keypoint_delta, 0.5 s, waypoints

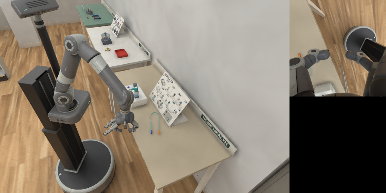R -103 925 683, -3 100 -9, -100 -4 -5, 38, tips 0 -32 158, 30 124 157, 0 30 160, -30 125 157. Base. Camera 1169, 2 67 74, 100 -3 0

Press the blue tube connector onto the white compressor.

R501500501495500499504501499t500500499i500501499m500500500r500500500 B500500670
